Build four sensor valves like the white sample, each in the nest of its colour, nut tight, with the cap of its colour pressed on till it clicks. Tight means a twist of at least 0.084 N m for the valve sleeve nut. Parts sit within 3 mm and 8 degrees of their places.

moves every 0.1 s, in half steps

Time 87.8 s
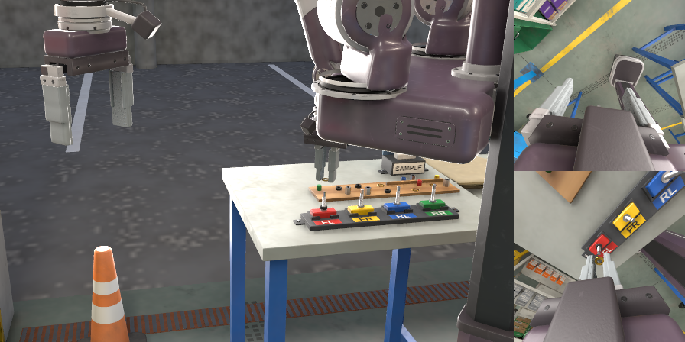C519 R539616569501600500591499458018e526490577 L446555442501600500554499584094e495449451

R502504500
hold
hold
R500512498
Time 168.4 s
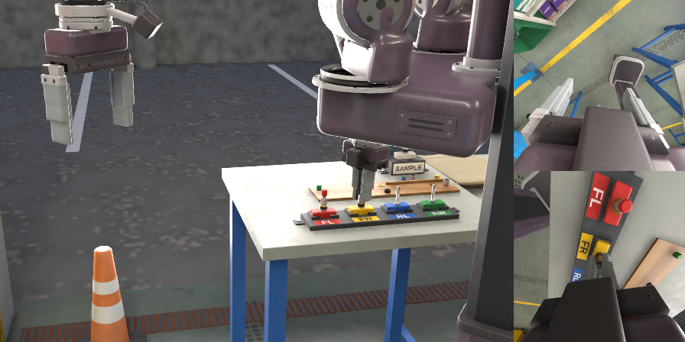C519 R560629573500600501444500583012e545507594 L446555443501600500554499584094e495449451

R502500500500618502500
R502500500498618502500
R502500500498618502500e498502506 Le500502500
R502500500500618502500
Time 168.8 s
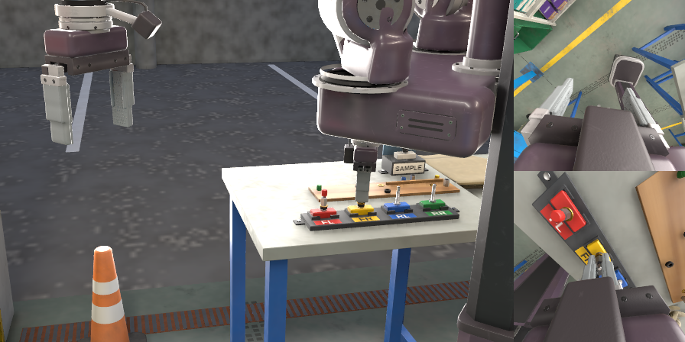C519 R560629573500600500527500596012e545507595 L446555442501600500554499584094e495449451

R502500500500618502500
R502500500500618502500
R502500500500620502500
R502500500500618502500
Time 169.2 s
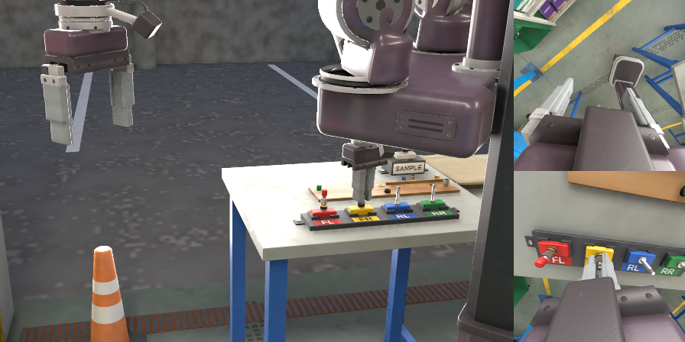C519 R560629573500600500591500541012e545508595 L446555442501600500554499584094e495449451

R502500500500618502500
R502500500500618502500
R502500500500618502500
R502500500500620500500
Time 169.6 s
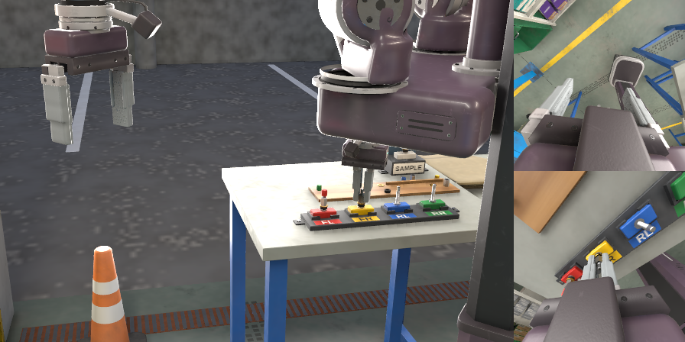C519 R560629573500600500590500456012e545507595 L446555443501600500554499584094e495449451

R502500500500618500500
R502500500502618500500
R502500500502618502500
R502500500500618502500e500504504
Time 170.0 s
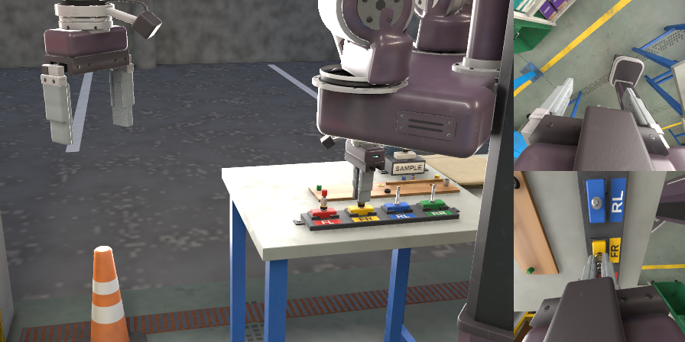C519 R560629573500600500525500403012e545507594 L446555443501600500554499584094e495449451

R504500500500620502500
R504500500500618500500
R502500500500610500500
R502500500500570500500
